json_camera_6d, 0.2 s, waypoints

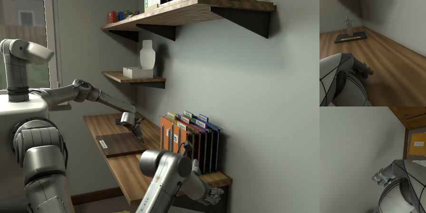R 154 228 859, 45 -1 89, 54 80 -26, 104, tips 9 -10 133, 25 112 135, 7 113 135, -11 113 131. L -120 208 1787, 44 81 39, 27 29 -92, 104, tips 9 10 133, 25 -112 135, 7 -113 135, -10 -113 131. Base. Camera 619, 2 -98 -22
{"right": {"position": [0.154, 0.228, 0.859], "rotation": [0.713, -0.599, -0.365, 0.540, 0.801, -0.261], "gripper": 0.104, "thumb": [0.009, -0.010, 0.133], "index": [0.025, 0.112, 0.135], "middle": [0.007, 0.113, 0.135], "ring": [-0.011, 0.113, 0.131]}, "left": {"position": [-0.120, 0.208, 1.787], "rotation": [0.854, -0.511, 0.095, 0.275, 0.287, -0.918], "gripper": 0.104, "thumb": [0.009, 0.010, 0.133], "index": [0.025, -0.112, 0.135], "middle": [0.007, -0.113, 0.135], "ring": [-0.010, -0.113, 0.131]}, "base": [0.000, 0.000, 0.000]}

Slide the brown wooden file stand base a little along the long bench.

{"right": {"position": [0.154, 0.227, 0.859], "rotation": [0.713, -0.600, -0.364, 0.540, 0.800, -0.261], "gripper": 0.104, "thumb": [0.009, -0.010, 0.133], "index": [0.025, 0.112, 0.135], "middle": [0.007, 0.113, 0.135], "ring": [-0.011, 0.113, 0.131]}, "left": {"position": [-0.125, 0.211, 1.786], "rotation": [0.851, -0.514, 0.107, 0.284, 0.278, -0.918], "gripper": 0.104, "thumb": [0.009, 0.012, 0.132], "index": [0.025, -0.112, 0.135], "middle": [0.006, -0.113, 0.135], "ring": [-0.017, -0.112, 0.132]}, "base": [0.000, 0.000, 0.000]}
